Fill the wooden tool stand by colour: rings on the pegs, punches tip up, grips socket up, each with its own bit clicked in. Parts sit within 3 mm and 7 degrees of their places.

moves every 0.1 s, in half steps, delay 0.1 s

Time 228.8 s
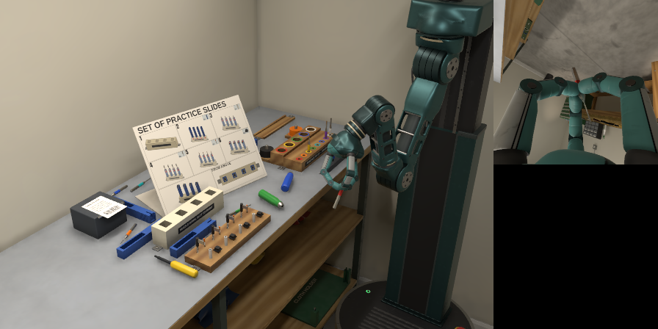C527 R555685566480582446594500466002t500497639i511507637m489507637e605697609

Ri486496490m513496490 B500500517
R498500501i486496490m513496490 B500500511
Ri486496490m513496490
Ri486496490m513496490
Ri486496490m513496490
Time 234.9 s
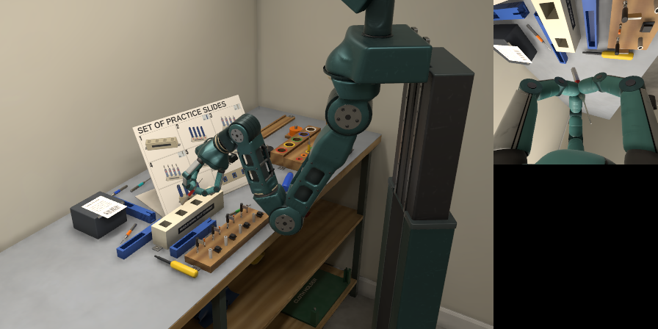C527 R456685571445582484529500404002t500497639i511507637m489507637e520697556

Ri486496490m513496490 B500500469
Ri486496490m513496490 B500500479
R501500498i486496490m513496490 B500500489
Ri486496490m513496490
R501500498i486496490m513496490
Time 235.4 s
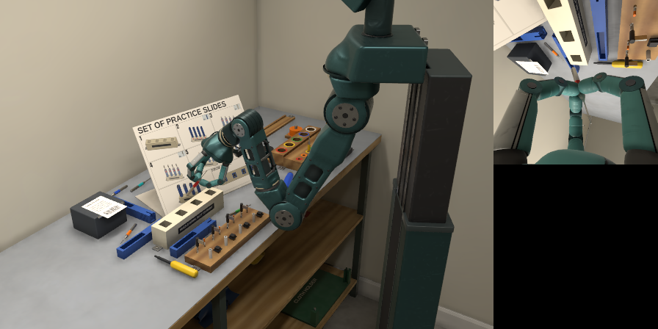C527 R458685581444582488521500402002t500497639i511507637m489507637e521697562

Ri486496490m513496490
Ri486496490m513496490
Ri486496490m513496490
Ri486496490m513496490
Ri486496490m513496490
Ri486496490m513496490
Ri486496490m513496490
Ri486496490m513496490
R500498506500502500500i486496490m513496490
R502488530501508502500i486496490m513496490
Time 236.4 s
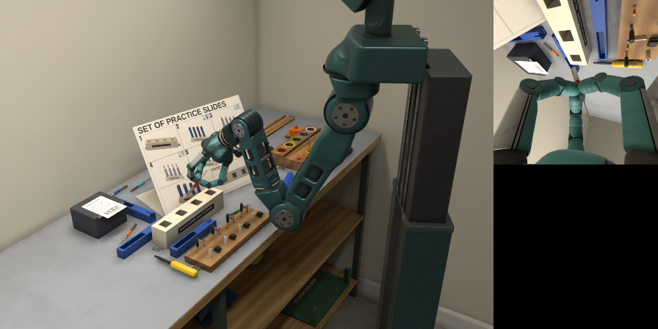C527 R458685581444582488521500402002t500497639i511507637m489507637e521697561

R506480562501516504500i486496490m513496490
R511480594501524502500i486496490m513496490
R515490616499530498500i486496490m513496490
R523498625498534493500i486496490m513496490
R532506625494534490500i486496490m513496490
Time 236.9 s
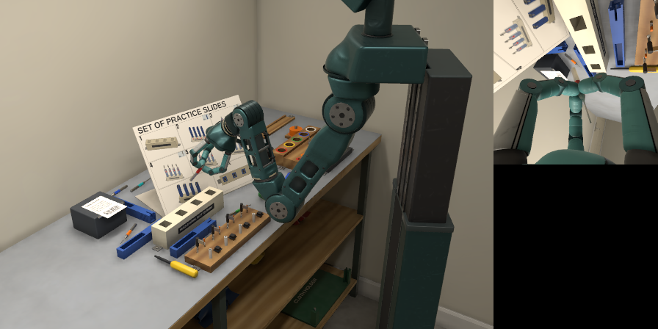C527 R460681598442581497505501400002t500497639i511507637m489507637e519695569

R539512621493534488500i486496490m513496490
R546516617491532487500i486496490m513496490
R556518613491532487500i486496490m513496490
R563522609489532487500i486496490m513496490
R569524604487532486500i486496490m513496490
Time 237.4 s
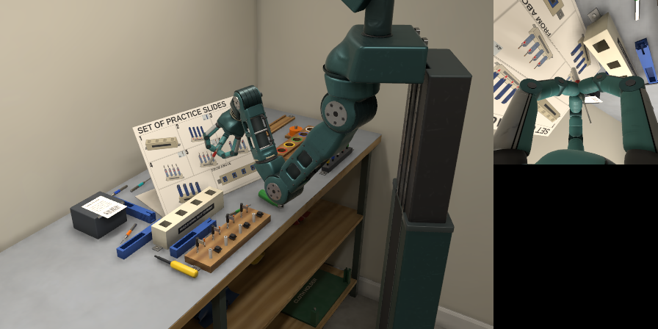C527 R470684627450586506479495402002t500497639i511507637m489507637e520690584

R574526599485530486500i486496490m513496490
R582526593483530487500i486496490m513496490
R587528589483530487500i486496490m513496490
R593528582481530486500i486496490m513496490
R599530577478528488500i486496490m513496490
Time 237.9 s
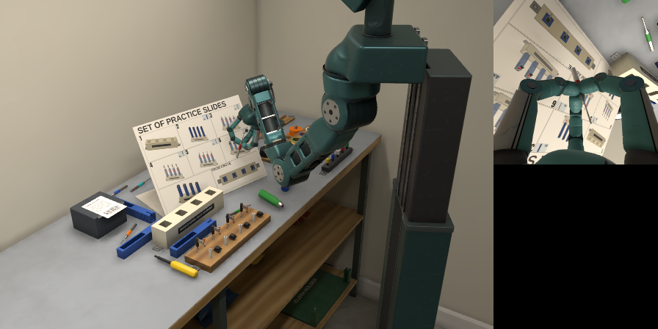C527 R491692655464593505451485414002t500497639i511507637m489507637e526684599

R605530569478528490500i486496490m513496490
R609530563476528489500i486496490m513496490
R610526560478528490500i486496490m513496490
R610526560480526490500i486496490m513496490
R608526559484522491500i486496490m513496490
